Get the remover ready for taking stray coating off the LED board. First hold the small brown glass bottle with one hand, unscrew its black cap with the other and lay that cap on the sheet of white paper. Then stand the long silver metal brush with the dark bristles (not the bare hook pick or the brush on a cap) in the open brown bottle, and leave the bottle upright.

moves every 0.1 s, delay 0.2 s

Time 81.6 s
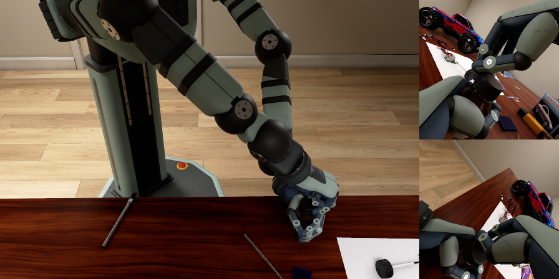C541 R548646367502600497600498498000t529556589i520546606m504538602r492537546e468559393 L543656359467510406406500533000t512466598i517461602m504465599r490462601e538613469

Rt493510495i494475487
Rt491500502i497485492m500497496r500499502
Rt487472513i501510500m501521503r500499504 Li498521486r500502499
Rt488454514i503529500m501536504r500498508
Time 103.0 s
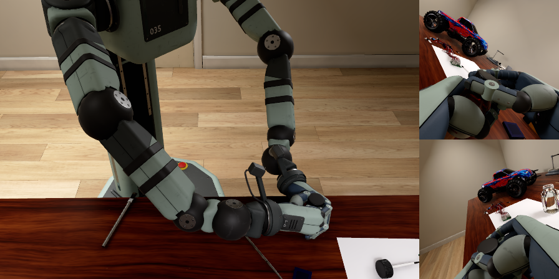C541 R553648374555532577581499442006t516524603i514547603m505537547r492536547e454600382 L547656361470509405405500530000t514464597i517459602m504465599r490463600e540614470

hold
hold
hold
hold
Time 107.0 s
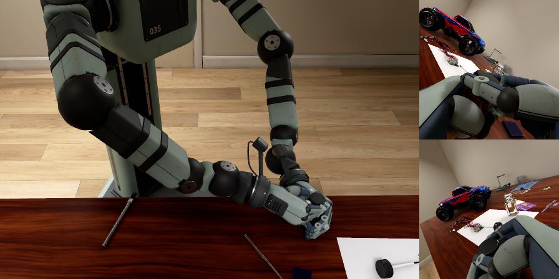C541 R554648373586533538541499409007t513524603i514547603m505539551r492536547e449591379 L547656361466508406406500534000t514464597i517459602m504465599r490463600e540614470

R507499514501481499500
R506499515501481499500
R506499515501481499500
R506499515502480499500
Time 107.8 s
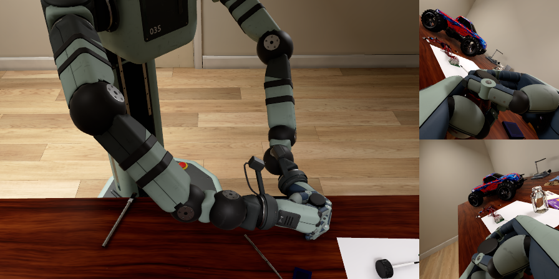C541 R553648374563532571575499434006t515524603i514547603m505537548r492536547e452596381 L547656361468509406405500532000t514464597i517459602m504465599r490463600e540614470

hold
hold
R505498516501489499500
R505498515501484500500
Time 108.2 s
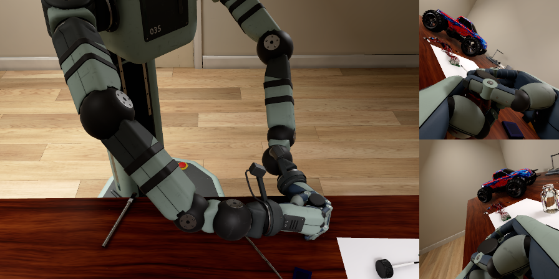C541 R553648374556532577581499441005t516524603i514547602m505537546r492536547e454600383 L547656361469509405405500531000t514464597i517459602m504466599r490464600e540614470

R504499515501487501500
hold
hold
hold
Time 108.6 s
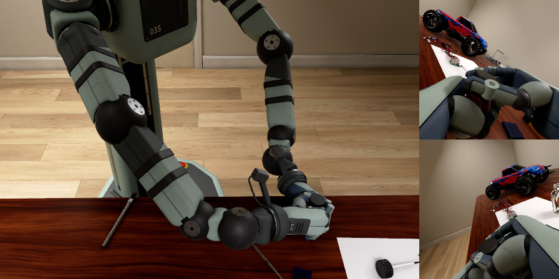C541 R553648374546532583587499452005t517524603i514546602m505537546r492536547e459608388 L547656361469509405405499531000t514464597i517459603m504466599r490464600e540614469

R500499511502496500500
R497499506502495500500
R495499502501495500500
R493498500
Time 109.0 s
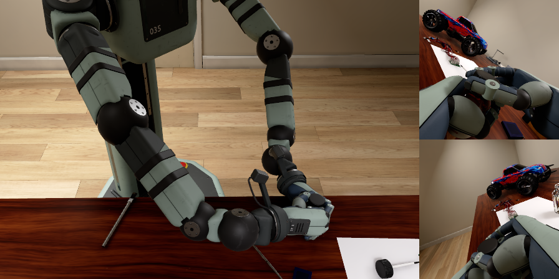C541 R553648374545532583588499452005t517524603i514547602m505537546r492536547e459609388 L547656360469509405405499531000t514464597i517459603m504466599r490464600e539614469

R491498497500496501500
R490498495
R491498497t501539477i507468477r500501500
Rt501542472i508466472
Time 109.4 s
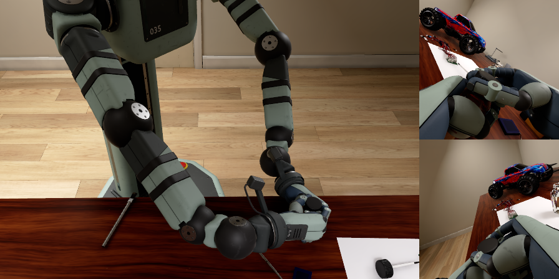C541 R550648372542531585590499456005t518524603i514547603m505537547r492536546e461612391 L545656359468510406405499532000t514464597i517459603m504466599r490464600e538614468

hold
hold
R497500497499496502500
R496499499500493502500
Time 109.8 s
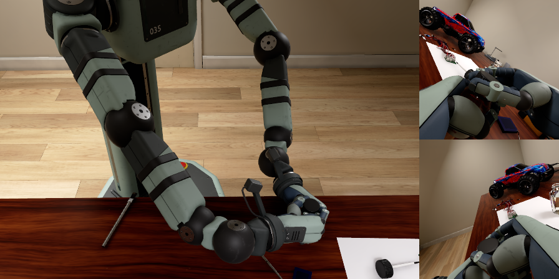C541 R549648371542531586590499457005t519525603i515547603m505537547r492536546e461613391 L544657358468511406405499532000t514464597i517459603m504466599r490464600e538614468

R493498502
hold
R493498501500498501500
hold
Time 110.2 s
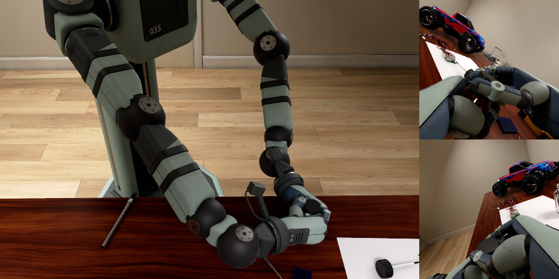C541 R550648371537531588592499461005t520525603i515547602m505537547r492536546e466612394 L544657358467511406406499533000t514464597i517459603m504466599r490464599e537614468

hold
R494499501e505495502
Re507493503
hold
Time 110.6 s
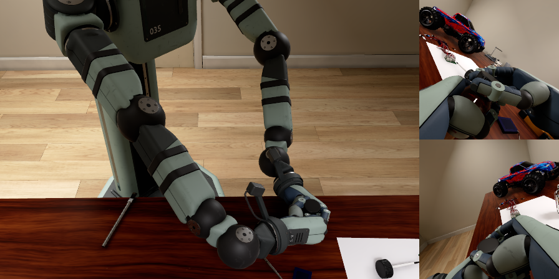C541 R550648371537531588592498462005t520525603i515547603m505537547r492536546e466612394 L544657358468511406405499532000t514464597i517459603m504466599r490464599e538614468

hold
hold
R496500499500502502500t498524490i503480489m500500503e477495480
R497499501500505501500t499500500i500499500m500500501e458491467
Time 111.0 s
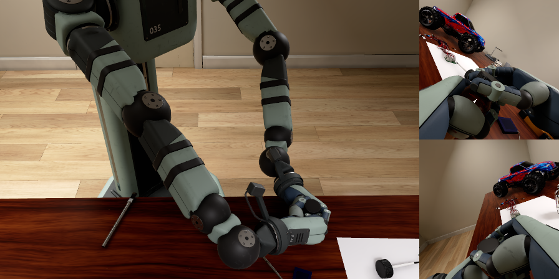C541 R550648371537531588592498462005t520525603i515546602m505537547r492536546e469610396 L544657358468511406405499532000t514463597i517459603m504466599r490464599e537614468

R493498501501505501500t499500500i500501500m500500501
Rt500501500i500501500
R498499501t500501499i500500499
R498499501i500501500
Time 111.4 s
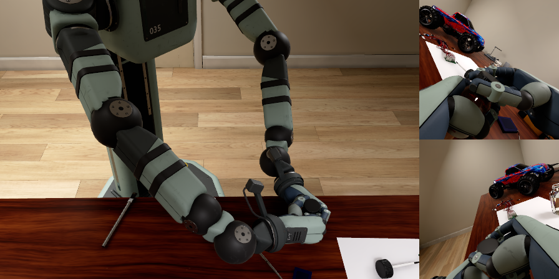C541 R550648371542531585590499456009t520521604i515548603m505537548r492536546e456608386 L544657358467511406406499533000t514463597i517459603m504466599r490464600e538614468

R495495496500502501500t498496500i499507501m500499504r500499502
R491490491500506501500t495492501i498515502m500499508r500498506
R489488490500510500500t493488501i498520501m500501508r500499506
R489490493500513500500t493486500i499520500m500500507r500499505 Lt505477487r501503499
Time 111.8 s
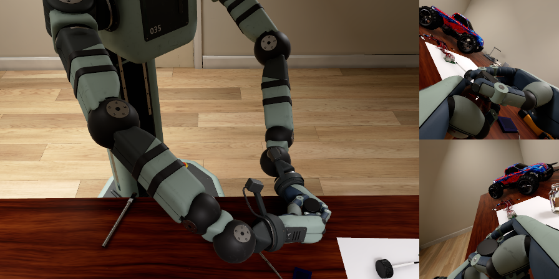C541 R549647370542531585590499456012t519520603i514552604m505537549r492536547e455607385 L544656359466510406406499534000t514463597i517459602m504466599r490464600e538614468

R491491497500515500500t497492500i500509500m500500505r500499504
R491491498500515500500t500498500i500501500m500500505
R494494499500510500500
hold
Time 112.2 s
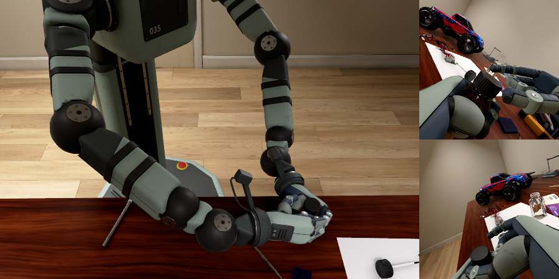C541 R546643366557531576580499440037t512506604i513574605m505536559r492534554e440604379 L544657359466510406406500534000t514464597i517459602m504466599r491464600e538614469

Rm500500501
hold
R499499502t500502500i500498500
R499500504500506500500t500505500i500495500
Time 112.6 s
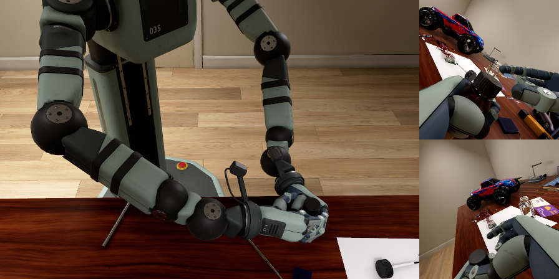C541 R545642365563531571575500433035t513507604i513572605m505537562r492534555e435604378 L544656359466510406406500534000t514464597i517459602m504466598r491464600e538614469

R500501506500513499500t500514499i501486499m500500498r500500499
R500501508501517499500t500501500i500499500m500500501r500500501e487504500
R500500508501518499500m500500501r500500501
R500500508501518499500m500500501
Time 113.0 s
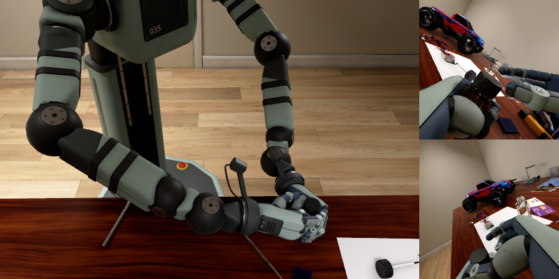C541 R545642366570530565568499427026t513513604i513565605m505537562r492534555e431605378 L544656359466510406406500534000t514464597i517459602m504466598r491464600e538614469

R500502508501517498500
R501503507501517498500
R502503507501517499500
R503505508501517499500
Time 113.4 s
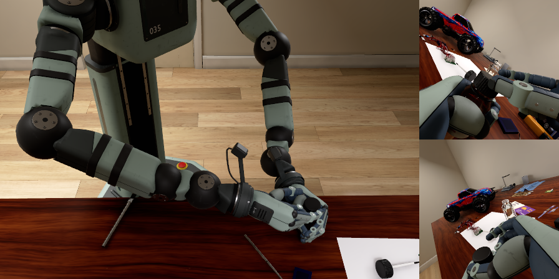C541 R545643368585528545547499412030t513510604i513568605m505537563r492534556e427607379 L544656359466510406406500534000t514464597i517459602m504466598r491464600e538614469

R504508508500515499500
R504510506500511500500 Lr501504498
R504508504500507500500
R502505502500504500500
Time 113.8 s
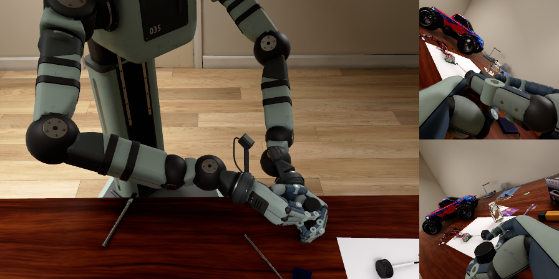C541 R547645370594526524525500403030t513510604i513568605m505537563r492534556e430612381 L544656359466510406406500534000t514464597i517459602m504466598r491464600e538614469

hold
hold
R501499501t500502500i500498500
Rt500506500i500495500
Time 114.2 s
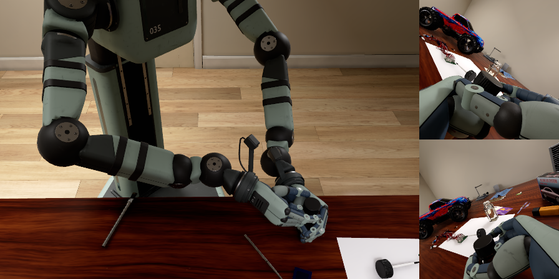C541 R548648370595526517518500402030t513510604i513568605m505537563r492534556e432615382 L544656359466510406406500534000t514464597i517459602m504466598r491464600e538614468

R502499501i500495500
R502499501t500505500i500495500
R502498502t500504500i500496500
R502498502t500504500i500496500
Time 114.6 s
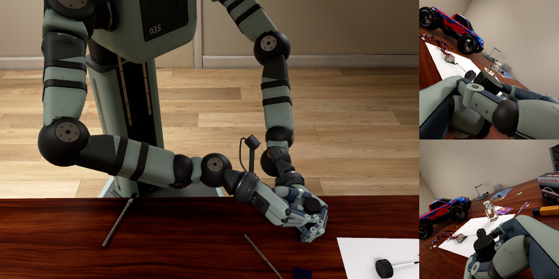C541 R549648370595526517518500402024t513514604i513565605m505537563r492534556e433615382 L544656359466510406406500534000t514464597i517459602m504466598r491464600e538614468

R503499502i500496500
R503499502t500504500i500496500
Ri500501500
Rt499504500
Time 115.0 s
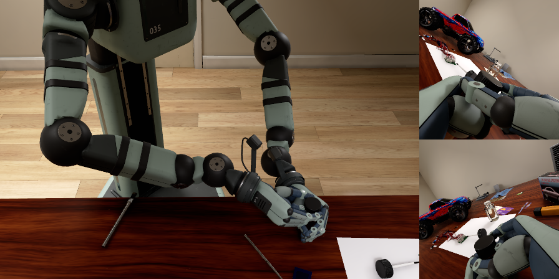C541 R549648370595526517518500402018t513519604i513561605m505536562r492534556e434615382 L545656359467510406406500534000t514464597i517459603m504466598r491464600e538614469

Rt499504500
Rt500504500
Rt501509498i501490499m500500501r500500499
Rt503528488i504471489m500500499r500500498
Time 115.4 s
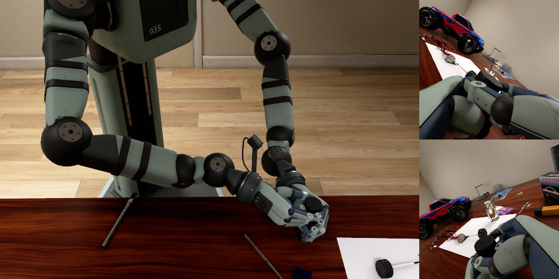C541 R550648370595527517518500402014t513522605i513561605m505536561r492534556e434615383 L545656359466510406406500534000t514464597i517459603m504466598r491464600e538614469

Rt506542474i507458476m500500497r500500497
Rt506543471i507459473
Ri506461475m500500498r500500498
Rt506543470i507461473m500500498r500500498
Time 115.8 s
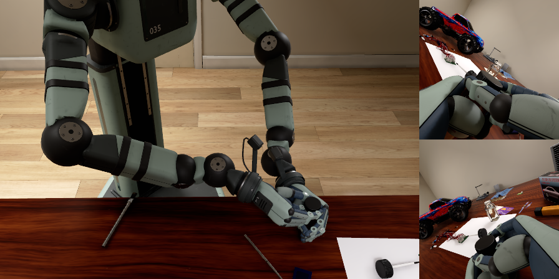C541 R550648370595527517518500402008t514526604i515556605m505538559r492534554e434615383 L545656359466510406406500534000t514464597i518459602m504466598r491464600e538614469

Rm500500499r500500498
Rr500500498
hold
Rt505541471m500498500r500500498
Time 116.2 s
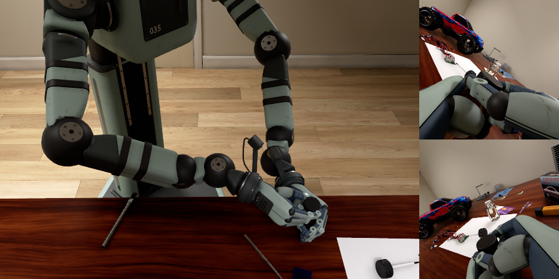C541 R550648370595527518518500402008t515528603i514555604m505541555r492534551e434615383 L544656359466510406406500534000t514464597i518459602m504466598r491464600e538614469

R500498502500499500500
R500498501500493500500
R500498500500486500500r500501498
R500498500500482500500
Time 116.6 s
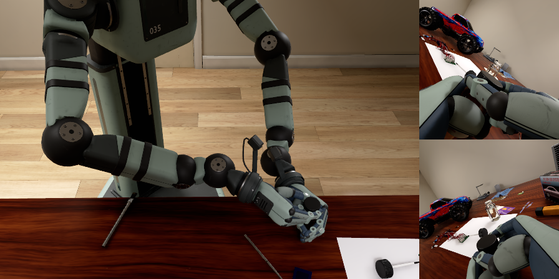C541 R550648371595526518519500402008t515528603i514555604m505541555r492534549e434615383 L544656359466510406406500534000t514464597i518459602m504466598r491464600e538614469

R500498501500482500500t504539474i507463476m500498500e498494497
R499498501500489500500t502534480i505468482m500499500r500501499
R499498501500496500500t501530484i504472486m500498500
Rt502535480i505468482r500501499
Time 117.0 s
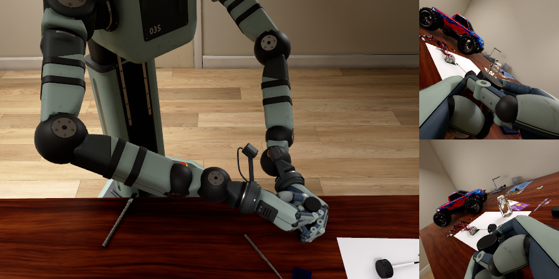C541 R550648371588526540541500409007t515528603i514554604m505540553r492535547e432612381 L545656359467510406406500533000t514464597i518459602m504466598r491464600e538614468

Rt504539475i506464478
R500498501500498500500t505542470i507462473
R500498501499492500500
R501498500499486500500t504540473i507464476
